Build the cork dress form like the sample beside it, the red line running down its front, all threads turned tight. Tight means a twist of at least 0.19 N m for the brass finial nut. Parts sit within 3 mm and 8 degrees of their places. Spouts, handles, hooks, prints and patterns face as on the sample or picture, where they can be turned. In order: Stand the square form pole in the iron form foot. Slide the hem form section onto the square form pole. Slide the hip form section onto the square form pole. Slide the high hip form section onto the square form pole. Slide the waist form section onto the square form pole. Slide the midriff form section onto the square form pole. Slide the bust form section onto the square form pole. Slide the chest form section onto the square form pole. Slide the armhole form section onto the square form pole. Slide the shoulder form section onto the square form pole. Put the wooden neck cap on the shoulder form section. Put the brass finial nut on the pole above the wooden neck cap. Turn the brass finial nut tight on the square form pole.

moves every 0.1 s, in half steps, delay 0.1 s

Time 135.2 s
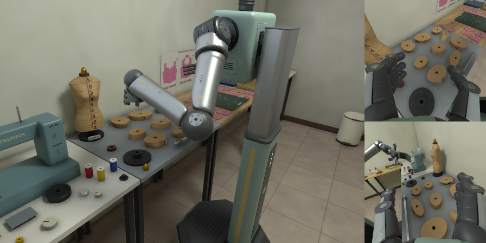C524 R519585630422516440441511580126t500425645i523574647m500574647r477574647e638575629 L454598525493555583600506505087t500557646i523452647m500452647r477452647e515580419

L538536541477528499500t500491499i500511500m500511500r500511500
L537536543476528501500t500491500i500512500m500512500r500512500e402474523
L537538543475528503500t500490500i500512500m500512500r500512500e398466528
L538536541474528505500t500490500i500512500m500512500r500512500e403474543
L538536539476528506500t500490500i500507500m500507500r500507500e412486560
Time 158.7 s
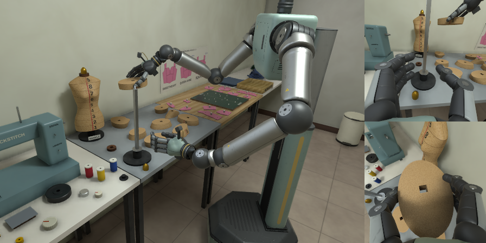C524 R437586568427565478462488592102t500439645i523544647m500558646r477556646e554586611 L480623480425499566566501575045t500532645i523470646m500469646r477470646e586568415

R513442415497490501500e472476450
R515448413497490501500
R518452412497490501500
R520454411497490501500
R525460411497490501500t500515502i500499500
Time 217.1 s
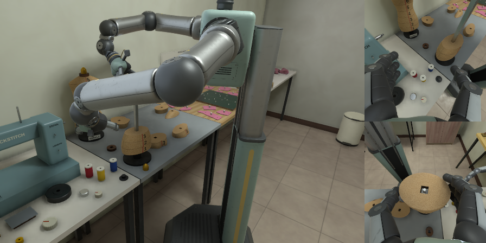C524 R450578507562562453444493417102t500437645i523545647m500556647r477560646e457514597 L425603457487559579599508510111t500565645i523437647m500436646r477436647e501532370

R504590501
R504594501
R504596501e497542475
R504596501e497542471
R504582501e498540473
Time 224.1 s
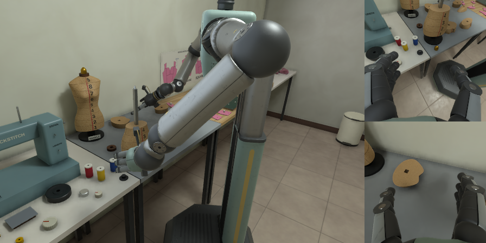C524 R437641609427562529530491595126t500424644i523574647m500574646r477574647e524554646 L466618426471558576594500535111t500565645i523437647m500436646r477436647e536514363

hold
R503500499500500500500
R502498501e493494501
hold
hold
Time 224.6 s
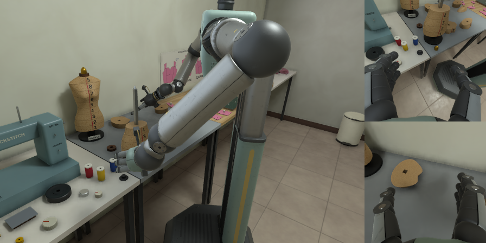C524 R437641609427561530531491595126t500424644i523574647m500574646r477574647e523554646 L466618426471558576594500535111t500565645i523437647m500436646r477436647e536514363

hold
hold
hold
L500500500
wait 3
B498496497
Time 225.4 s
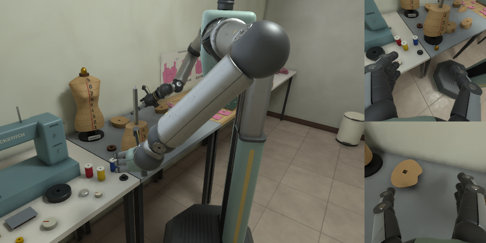C524 R437641609427561530531491595126t500424644i523574647m500574646r477574647e522554646 L466618426471558576594500535111t500565645i523437647m500436646r477436647e536515363

B493486487
B485472475
B479461465
B476455461
B476455461
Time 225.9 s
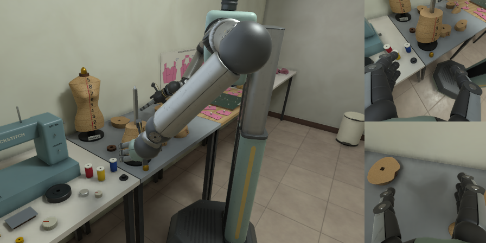C524 R453641631430561536539490592126t500424644i523574647m500574646r477574647e538554658 L467618446478558579596500527111t500565645i523437647m500436646r477436647e533514374

L501500496 B480463467
R496496490 B486475477
hold
L494506487503500499500
hold
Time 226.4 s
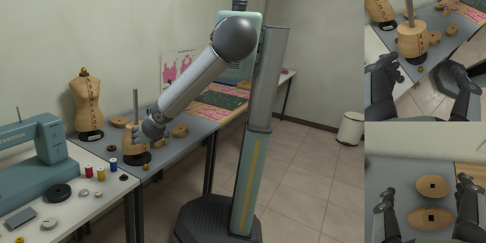C524 R473641654433561542546491588126t500424644i523574647m500574646r477574647e564554675 L471618468484558580598501519111t500565645i523437647m500436646r477436647e529515393

hold
hold
L508492507
hold
hold
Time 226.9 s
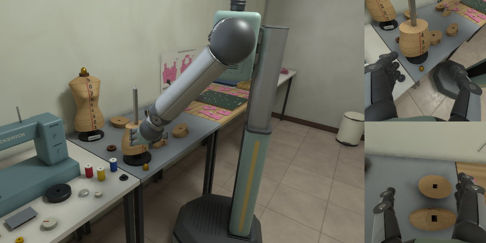C524 R473641653433561542547491588126t500424644i523574647m500574646r477574647e563554674 L471618468484557580598500519111t500565645i523437647m500436646r477436647e529514393

hold
hold
R501504507500506500500
R500512515500514500500
R499520525500524500500
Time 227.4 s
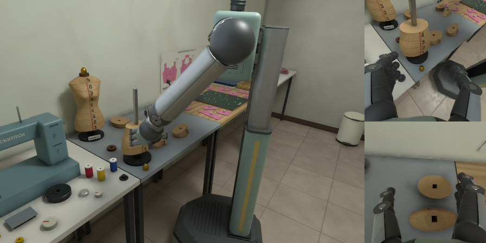C524 R472642653434561544549491587126t500424644i523574647m500574646r477574647e563555674 L470618467484557580598500519111t500565645i523437647m500436646r477436647e529515393

R494524530500530500500
R494526530500530500500e488544476
R495524528500528500500e495546474
R499520523501524498500e496538477
R500512517500518500500e496526483
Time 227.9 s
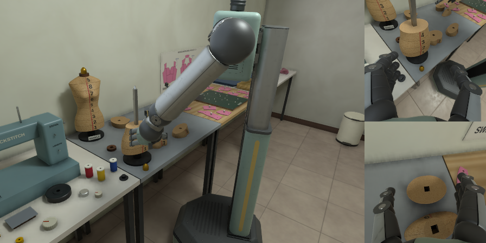C524 R471648661448561559570491571126t500424644i523574647m500574646r477574647e560564669 L470618467484557580598500519111t500565645i523437647m500436646r477436647e529515393

R500506511e497514490
hold
hold
hold
R495512507e506514491
R490528513e509528482
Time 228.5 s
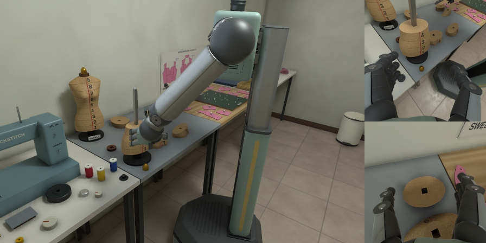C524 R471650663451561562574491567126t500424644i523574647m500574646r477574647e559567667 L470618467484557580598500519111t500565645i523437647m500436646r477436647e529514393

R493540512e510536476
R497540507e509536473
R501534503e505530476
R502526501e503522482
Re500512489
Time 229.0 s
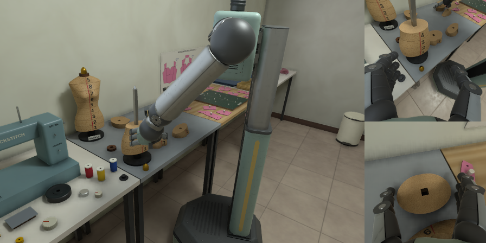C524 R469659665451561562574491567126t500424644i523574647m500574646r477574647e562576661 L470618467484557580598500519111t500565645i523437647m500436646r477436647e529514393

R503502499
hold
R502500501501500498500
hold
hold
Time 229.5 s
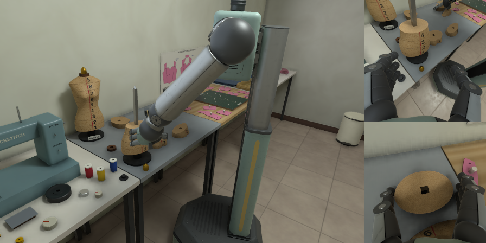C524 R469661665452562562574490567126t500424644i523574647m500574646r477574647e562577660 L470618467484557580598500519111t500565645i523437647m500436646r477436647e529515393

Rt500503500i500498500m500498500r500498500
Rt500506500i500495500m500494500r500495500
Rt500509500i500492500m500491500r500492500
Rt500510500i500491500m500490500r500490500
Rt500510500i500490500m500490500r500490500
Rt500506500i500490499m500498500r500490499
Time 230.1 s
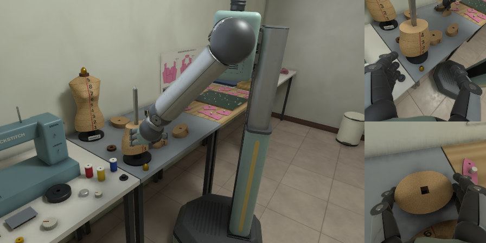C524 R469661665452562562574490567112t500434645i523564647m500564646r477563647e562577660 L470618467484557580598500519111t500565645i523437647m500436646r477436647e529514393

Rt500497501i500499500r500499500
Rt500504503i500500501m500493502r500500501
Rt500515504i500497502m500488503r500496502
Rt500524504i500491502m500485503r500491502
R502496501m500483503r500491501
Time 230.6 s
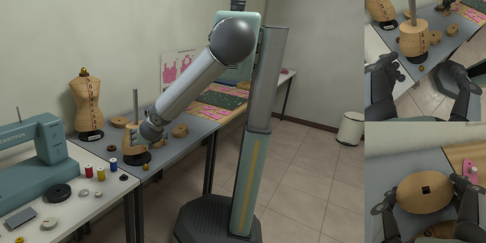C524 R469661665452562562574490567112t500436646i523557648m500566646r477559648e562577660 L470618467484557580598500519111t500565645i523437647m500436646r477436647e529514393

R502484501t500520501i500492500m500477502r500487501e508500501
R502468501t500518501m500476502r500486501e517500500
R500452496499496502500t500517501e523498503
R499442487499492502500e520490510
R493442465502484501500e509482516
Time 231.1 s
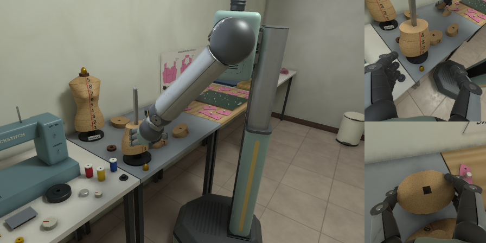C524 R468653664450562561572490568110t500440646i523548648m500567646r477559648e566577660 L470618467484557580598500519111t500565645i523437647m500436646r477436647e529514393

R482444443502472501500e500478517
R477456428500466500500e499482513
R478470426500464500500e501488509
R479476423499462502500e499490508
R477474422499462502500e496488509
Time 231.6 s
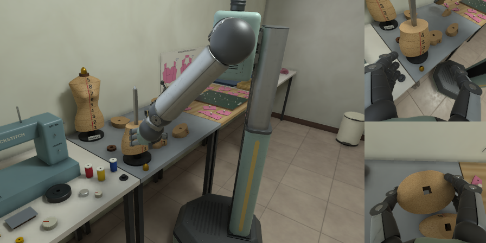C524 R463642647436561546551490586110t500439646i523548648m500567645r477559648e567572664 L470618467484557580598500519111t500565645i523437647m500436646r477436647e529515393

R477472424500462500500
R478474426500464500500
R478474426497462501500
R478472426497462501500
R479472429500464500500
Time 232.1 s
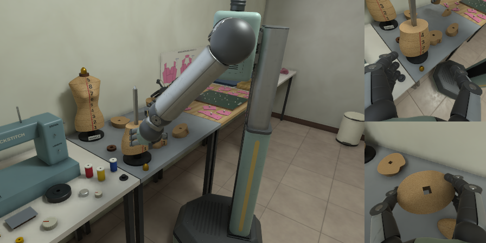C524 R456635626424561520518490598110t500439646i523548648m500567645r477559648e565569666 L470618467484557580598500519111t500565645i523437647m500436646r477436647e529515393

R477470428500462500500t500517502m500475503e477486508
R477470428498462499500e473486509
R478470431498462499500e473490504
R478470431500462500500e470494501
R478468431500462500500e466494499
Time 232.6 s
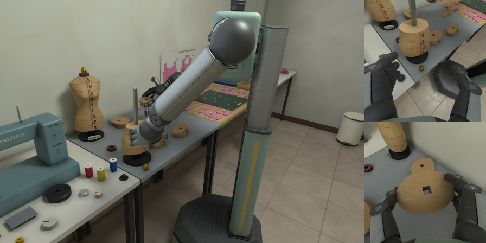C524 R449628605422562493483490598110t500439646i523548648m500567646r477559648e560567667 L470618467484557580598500519111t500565645i523437647m500436646r477436647e529515393

R477468433498462499500e460496497
R478468435498464499500e457496496
R478466435500464500500
R478466435500462500500
R478464437500462500500
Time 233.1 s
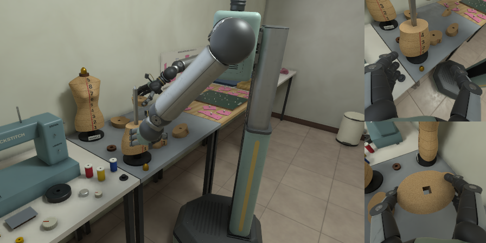C524 R442619586429562466450490586110t500439646i523548648m500567646r477559648e549566666 L470618467484557580598500519111t500565645i523437647m500436646r477436647e529514393

R479464440500464500500
R479462440500464500500
R479460440500462500500
R479458444500462500500e430482476
R479456444498462499500e429478474
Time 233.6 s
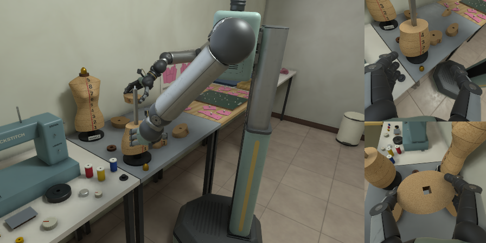C524 R436609568445562444423490563110t500439646i523548648m500567646r477559648e533565661 L470618467484557580598500519111t500565645i523437647m500436646r477436647e529514393

R481456445500462500500e426476468
R482456448500462500500e426474464
R481452451500464500500e427468462
R482450454500464500500
R484448455500462500500m500474503
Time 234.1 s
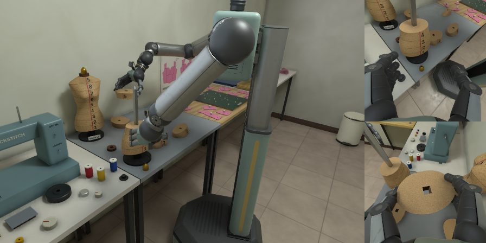C524 R431597553468562428406490533110t500439646i523548648m500567646r477559648e513558652 L470618467484557580598500519111t500565645i523437647m500436646r477436647e529514393

R485448455500464500500
R489446457500464500500
R494448457500464500500
R498448452500464500500e438428439
R503448449500462500500
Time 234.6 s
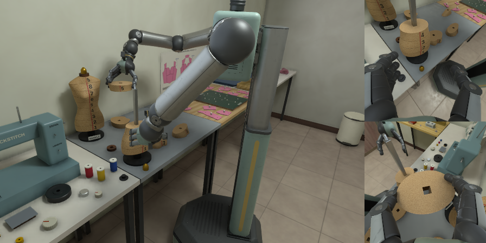C524 R427583540495562422400491498110t500439646i523548648m500566646r477559648e495545638 L470618467484557580598500519111t500565645i523437647m500436646r477436647e529514393

R510446448500462500500
R521448442500464500500e456430420
R532450437499464502500e466426424
R544452433499464502500e475430423
R559458433500468500500e484448433
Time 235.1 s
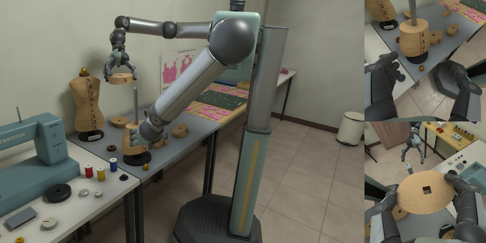C524 R433569523523562425407490464110t500439646i523548648m500566646r477559648e482525618 L470618467484557580598500519111t500565645i523437647m500436646r477436647e529514393

R570466433500472500500
R571476442500478500500
R566486453498484499500
R546506471498490499500t500516502m500473503
R524524488
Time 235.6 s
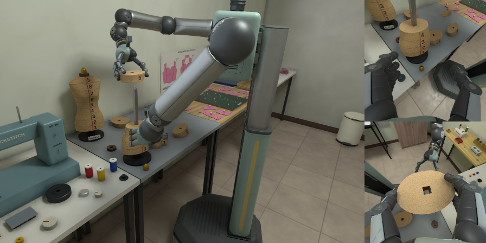C524 R450563507538562431417490445110t500439646i523548648m500566646r477559648e480519607 L470618467484557580598500519111t500565645i523437647m500436646r477436647e529514393

R509518499
hold
hold
R504498501
hold
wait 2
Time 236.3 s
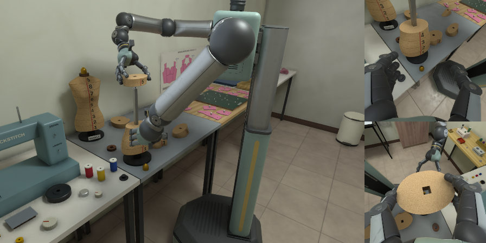C524 R451567506539562432418490444110t500439646i523548648m500566646r477558648e480522607 L470618467484557580598500519111t500565645i523437647m500436646r477436647e529514393

R503498503
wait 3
R504506506501502503500
R503514510502504505500
R503518508
R502518505
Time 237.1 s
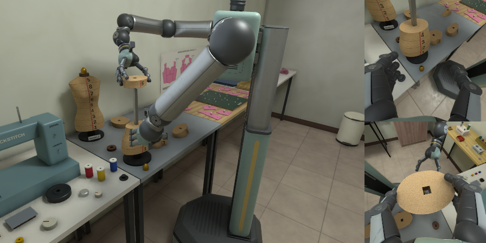C524 R451569508537563432417489445110t500439646i523548648m500566646r477558648e480523608 L470618467484557580598500519111t500565645i523437647m500436646r477436647e529514393

R503520503499500502500
R504520501
R504524501
R504528501
R504542501
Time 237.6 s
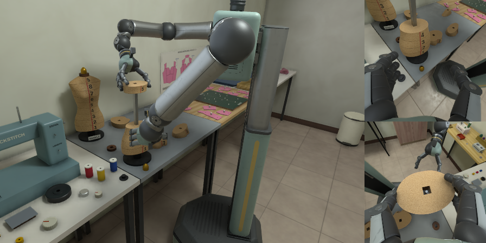C524 R451575508536563432417488445110t500439646i523548648m500566646r477558648e480526609 L470618467484557580598500519111t500565645i523437647m500436646r477436647e529514393

R502558501
R502574501
R504586501t500516502m500472503r500488501
R504590501e504534484
R504588501
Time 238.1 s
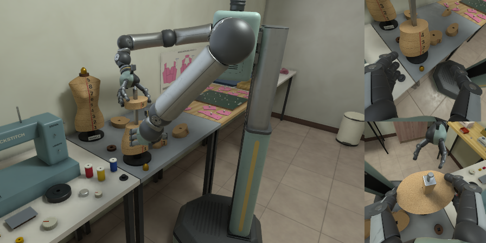C524 R451595508536563432417489445110t500438645i523548648m500566646r477558647e481535607 L470618467484557580598500519111t500565645i523437647m500436646r477436647e529514393

R504578501
R504564501
R504546500
R504532501
R503520503
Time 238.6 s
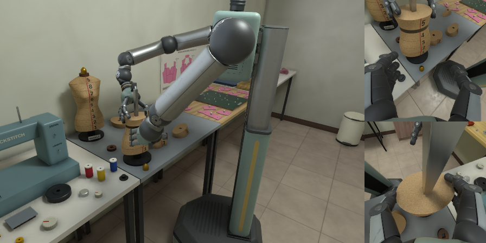C524 R451613508536563432417488445110t500438645i523548648m500565646r477558647e482543602 L470618467484557580598500519111t500565645i523437647m500436646r477436647e529514393

R504514501
R504508501
R504504501
hold
hold
Rt500508502m500486503r500494501 Lt500503500i500497500m500497500r500497500
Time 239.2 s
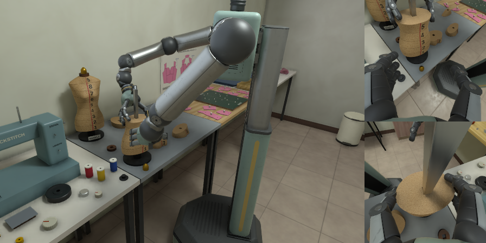C524 R451616508536564432417488445110t500438645i523548648m500565646r477558647e483545601 L471618467484557580598500519111t500565645i523437647m500436646r477436647e529514393

Rt500499500m500500501r500501500
Ri500501500m500501500 Lr500498500
Rt500499500r500501500
Ri500502500m500499500r500501500
Rt500499500i500502500m500500501r500501500
Rt500495500i500507500m500504500r500505500
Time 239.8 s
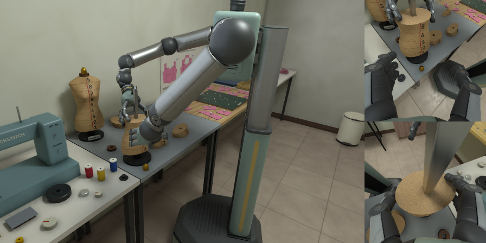C524 R451616508536564432417488445115t500436645i523548648m500568646r477560647e483545601 L470618467484557580598500519117t500568644i523434647m500433646r477433646e529514393

Rt500491500i500517499m500504501r500509500
Rt500491500i500523498m500505501r500509500
Rt500492500i500519498r500509499
Rt500496500i500510499m500500501
Rm500499500
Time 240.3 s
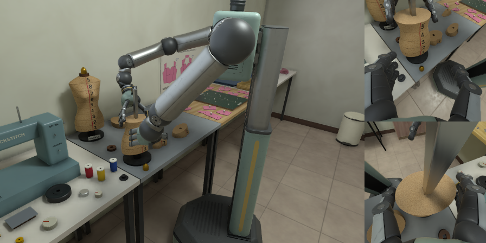C524 R451616508536564432417488445126t500425645i523573647m500575646r477572647e483545601 L470618467484557580598500519117t500568644i523434647m500433646r477433646e529514393

hold
hold
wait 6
R499492508
R493480519
R483466532 L509498510
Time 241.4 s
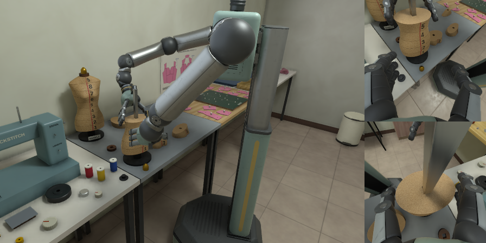C524 R450615509536564432417488445126t500424645i523574647m500574646r477574646e483545601 L470618467484557580598500519117t500568644i523434647m500433646r477433646e529514393

R477456547500502500500 L517500526500496500500
R486462563500508500500 L529502546499494502500
R507482580501518498500 L541502564499492502500
R526502592499528497500e549536631 L548502579499488502500
R539516595499534497500 L554504591499486502500
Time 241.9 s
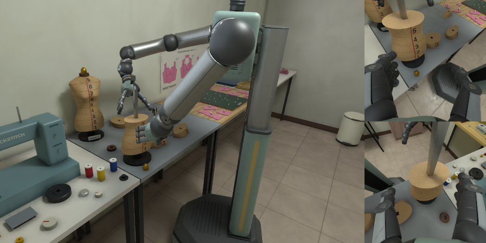C524 R447608524529564429412489454126t500424645i523574647m500574646r477574646e484542616 L477619478480557579597501524117t500568644i523434647m500433646r477433646e529514393

R545524591499536497500 L555506593499486502500
R546526589500538496500 L555508595499486502500
R545526587500536496500 L550510595499486502500
R545526587499536497500 L546510596499486504500
R545528587499536497500e607510582 L545510598499486504500
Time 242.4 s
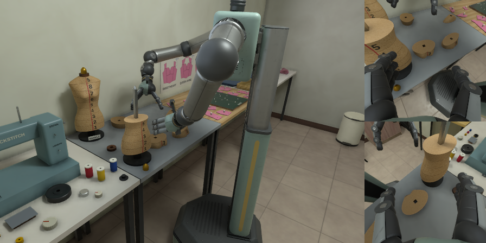C524 R459615549505563423401492486126t500424645i523574647m500574646r477574646e508554650 L490621504468557576593503537117t500568644i523434647m500433646r477433646e522525394

R546530589499536497500e609498573 L544510601499484504500
R545528587499536497500 L537512601497482503500
R547528588499536497500 L532514603497482501500e468660586
R547528588497536497500 L523518604497480501500e487664607
R545528587497536497500 L512520604497478503500e511658623
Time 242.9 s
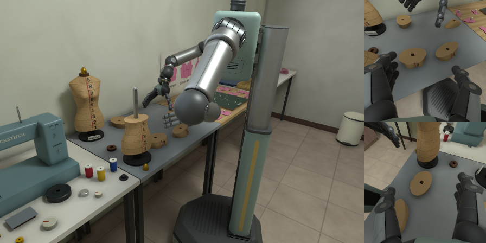C524 R470623574480563425402494521126t500424645i523574647m500574646r477574646e539554670 L500625531456558569586505551117t500568645i523434647m500433646r477433646e510561409

R545528587499536497500 L492524600497478503500
R544526584498536499500 L468528591495476502500
R544528584496536499500 L446530582496476500500
R542528584497536497500 L429530569496480500500e485542591
R542528584499536497500 L419528558497484501500e468520574
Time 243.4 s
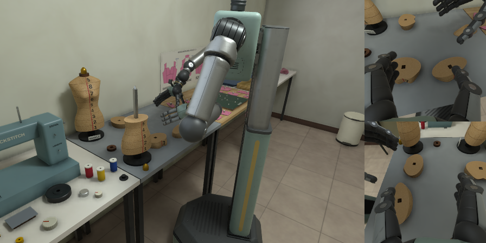C524 R482631598457562434415497553126t500424645i523574647m500574646r477574646e565544678 L492633556443560556574508567117t500568645i523434647m500433646r477433647e513594442

R541528581498536499500 L415524552497486501500e465508561
R542526577498534499500 L413522551498486499500e467504556
R538524571498532499500 L411520551498488499500e469500550
R533520558498526499500 L410518548498490499500e475500546
R522514541498520499500 L411518546498492499500e480502544
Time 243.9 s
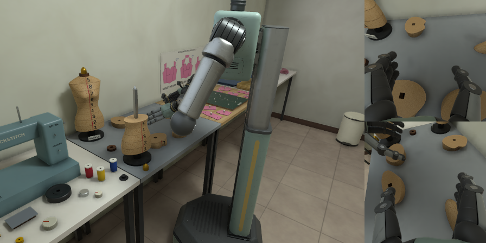C524 R492638620439562450436500577126t500424645i523574647m500574646r477574646e577534679 L467640571436561546564510576117t500568645i523434647m500433646r477433647e505597459

R515508523500512500500 L409518544498492499500e485502548
L410518542498492499500e487502553
L408516543498494499500e490500558
L408514543499494497500e487496564
R501498498 L408514541501494498500e485492569
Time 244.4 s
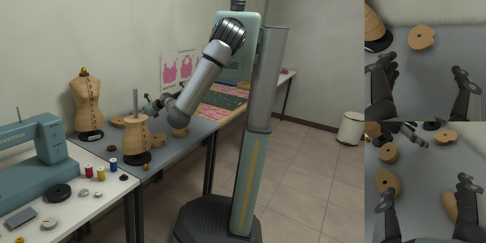C524 R494640625436561454442500581126t500424645i523574647m500574646r477574646e579533679 L441645584433563540558511581117t500568645i523434647m500433646r477433647e501597473

L409514539500494500500e481488574
L414512537498494499500e479482575
L421510535e479478575
L437508529500498500500e483476564
L454504518500496500500e486478551
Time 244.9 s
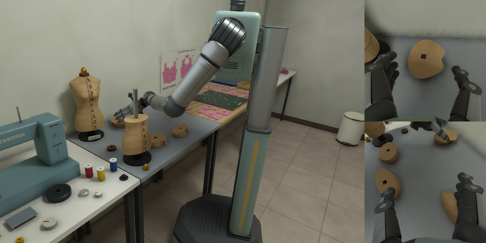C524 R494640625436561454442500581126t500424645i523574647m500574646r477574646e579533679 L417650595432564535554511583117t500568645i523434647m500433646r477433647e496593493

L472500510
L488500502
hold
hold
hold
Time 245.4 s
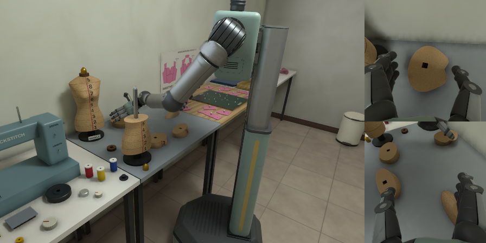C524 R494640625436561454442500581126t500424645i523574647m500574646r477574646e579533679 L412650597431564534553511584117t500568645i523434647m500433646r477433647e494590500

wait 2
R500498496 L501496498
R500498494
hold
L501498496
hold
L501500498
L496512500
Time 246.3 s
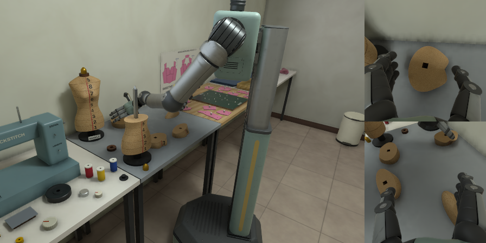C524 R494640625436561454442500581126t500424645i523574647m500574646r477574646e579533679 L412650597431564534553512584117t500568645i523434647m500433646r477433647e494590500

L490524503502500501500
L493534501
L497538501
L501532498
L501522496
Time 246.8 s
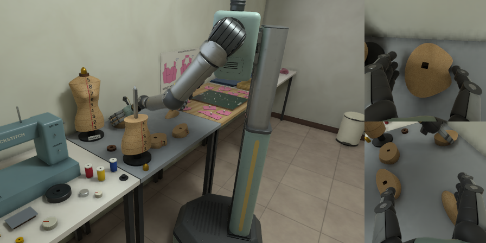C524 R494640625436561454442500581126t500424645i523574647m500574646r477574646e579533679 L410658598431564535553511584117t500568645i523434647m500433646r477433647e495589506

L501512496
hold
hold
hold
Lt500495500i500504500m500504500r500504500
Lt500491500i500507500m500508500r500507500
